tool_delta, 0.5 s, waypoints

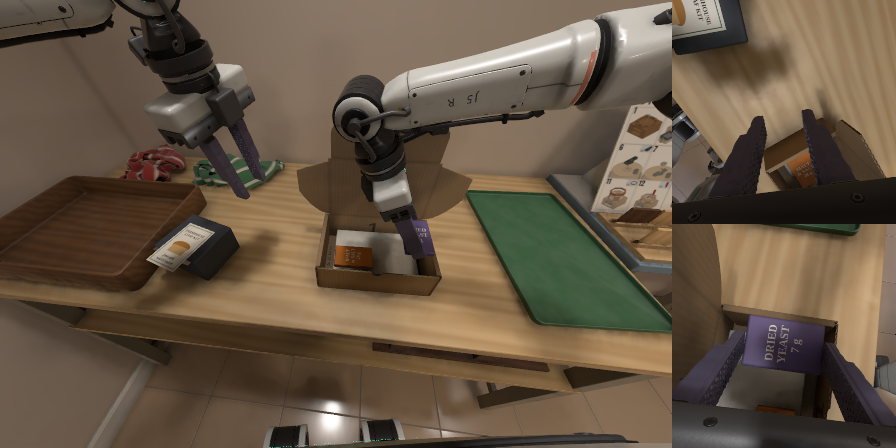R 154 330 294, 47 88 -1, -8 3 -100, 84. L -158 242 339, 10 99 13, 42 -16 89, 40. Base. Head -3 46. Camera 459, 0 72 69, 100 0 0

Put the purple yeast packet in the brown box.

R477497490500499502498 L500500500500500500500 B500500500
